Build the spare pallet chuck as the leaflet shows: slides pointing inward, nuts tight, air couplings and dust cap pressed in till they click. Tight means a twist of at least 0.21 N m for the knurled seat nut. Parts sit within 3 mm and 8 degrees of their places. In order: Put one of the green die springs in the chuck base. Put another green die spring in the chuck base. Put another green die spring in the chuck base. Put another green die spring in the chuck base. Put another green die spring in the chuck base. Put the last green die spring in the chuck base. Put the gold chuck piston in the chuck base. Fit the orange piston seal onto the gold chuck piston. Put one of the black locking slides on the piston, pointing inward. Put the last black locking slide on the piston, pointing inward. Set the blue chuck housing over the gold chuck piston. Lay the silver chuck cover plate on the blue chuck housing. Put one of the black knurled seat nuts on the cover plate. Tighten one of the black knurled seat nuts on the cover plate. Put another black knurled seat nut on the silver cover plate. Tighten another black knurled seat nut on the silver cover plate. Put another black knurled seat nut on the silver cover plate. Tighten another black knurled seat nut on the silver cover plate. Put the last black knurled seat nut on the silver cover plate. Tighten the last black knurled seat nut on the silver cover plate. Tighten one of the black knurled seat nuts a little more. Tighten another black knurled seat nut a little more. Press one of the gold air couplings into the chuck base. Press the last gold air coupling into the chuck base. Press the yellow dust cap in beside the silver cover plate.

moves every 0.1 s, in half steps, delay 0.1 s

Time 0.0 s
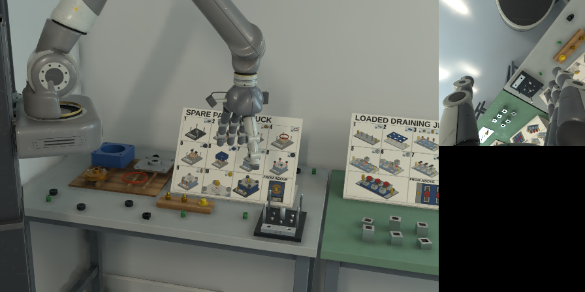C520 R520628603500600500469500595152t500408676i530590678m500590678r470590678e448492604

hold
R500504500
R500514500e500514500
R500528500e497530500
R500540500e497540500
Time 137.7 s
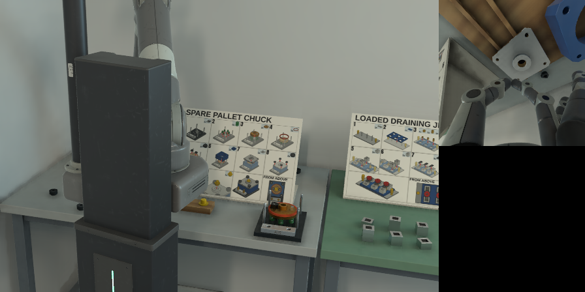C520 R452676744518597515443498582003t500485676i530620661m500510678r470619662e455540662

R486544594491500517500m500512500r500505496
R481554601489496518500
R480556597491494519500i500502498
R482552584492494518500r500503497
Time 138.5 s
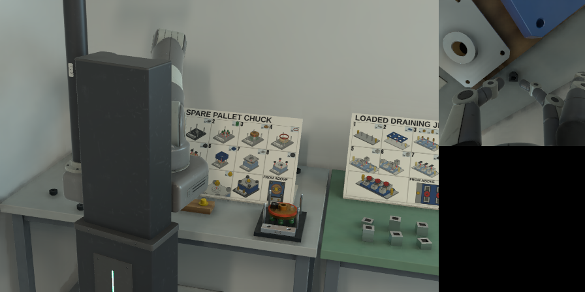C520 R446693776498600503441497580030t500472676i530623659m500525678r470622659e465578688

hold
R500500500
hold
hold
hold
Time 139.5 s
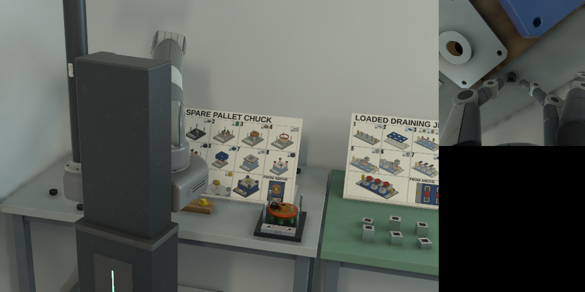C520 R446694777497600503441496580030t500472676i530623659m500525678r470622659e465579689

R503522503
R503528503500498500500
R501524501
R500514500
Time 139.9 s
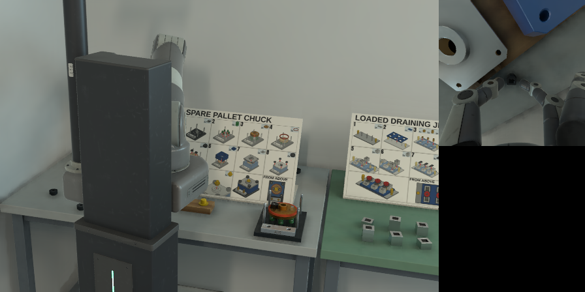C520 R446698777497600503439496579030t500472676i530623659m500525678r470622659e465582690

hold
hold
Rt500504500i500502498m500496500r500503498
hold
Rt500504500m500496500
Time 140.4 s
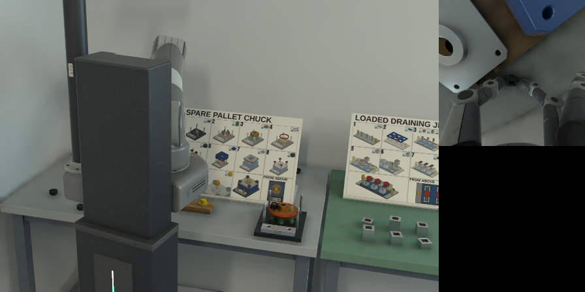C520 R446699777497600503439496579029t500473676i530623659m500525678r470623659e465583690

Rt500504500m500496500
Rt500504500m500496500
Rt500504500m500496500
Rt500501500m500499500
Rt500503499i500500499m500495498r500497503
R500496500i500497503r500493506
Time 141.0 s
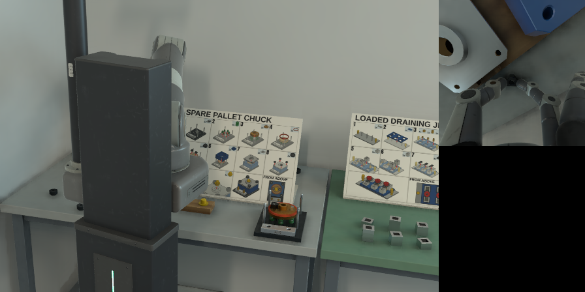C520 R446699777498600503439496579019t500477676i530622659m500520678r470625657e465583690

R499484499t500504499i500495504m500493498r500493506
R502468487500502500500i500496503r500492506
R506456468500504500500r500492506
R509448448500506500500i500495503m500495498r500492506
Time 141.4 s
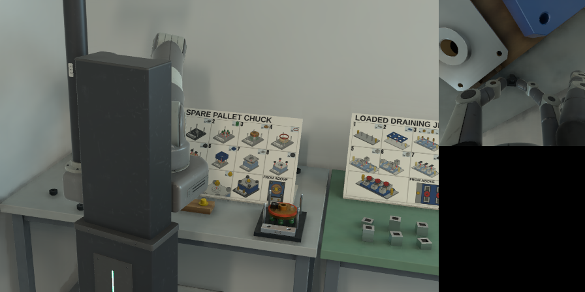C520 R446696776498600503440496580018t500477676i530617664m500519678r470618663e465579689

R510448431500508500500i500495503r500492505
R512448418500508500500i500494504
R514448403499506499500i500494504r500496502
R516448393i500494503r500497502
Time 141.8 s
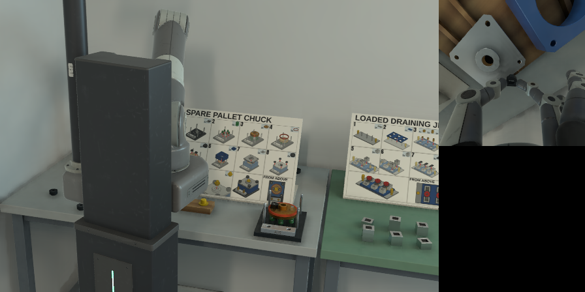C520 R448685762498600504444495583018t500478676i530611667m500519678r470608669e468560679

R519452388
R524456386497496500500
R526462387497492500500
R531466388497490500500
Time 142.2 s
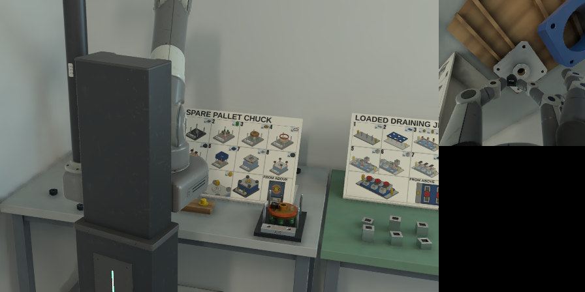C520 R452674738498600505444495583018t500478676i530605671m500519678r470605671e470539663

R539470389499488499500
R549472393497488497500
R557476396496488498500
R567482401497490500500
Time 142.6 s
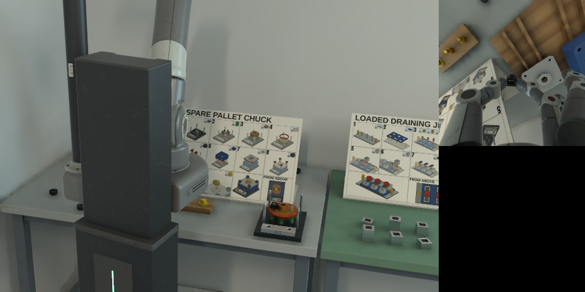C520 R460668713499600505437495578018t500478676i530605671m500519678r470605671e474526644

R575486404497494500500
R583490410497500500500
R589494419497506500500
R595500427497514500500
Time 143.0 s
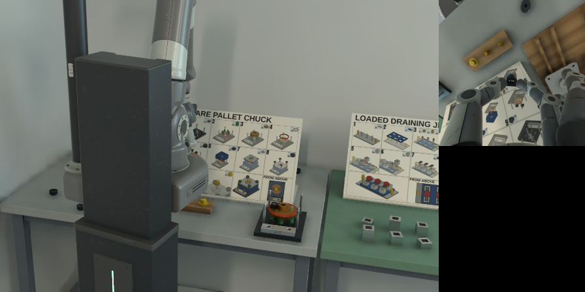C520 R475664692499600505434495575018t500478676i530605671m500519678r470605671e476519626

R602504434499522499500
R605510440499528499500
R607512445497534500500
R610514448497536500500
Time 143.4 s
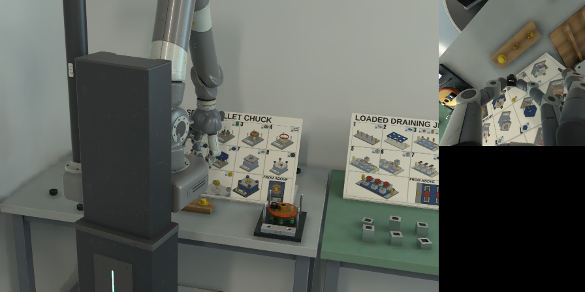C520 R494665678499600505444495583018t500478676i530605671m500519678r470605671e479517618

R611516450499536499500
R610518451499538499500
R610518451499538499500
R611520453500538500500
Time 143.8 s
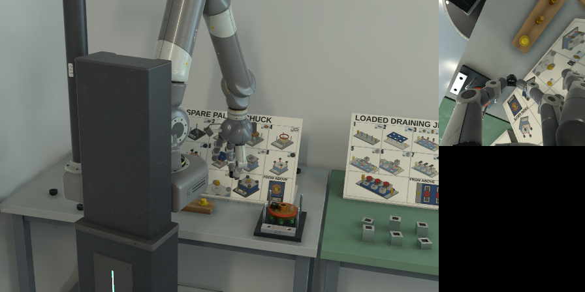C520 R521669665499600504472496596018t500478676i530605671m500519678r470605671e487518618

R613520454500538500500
R612522457499538499500
R608524458499538499500
R598528462500534497500
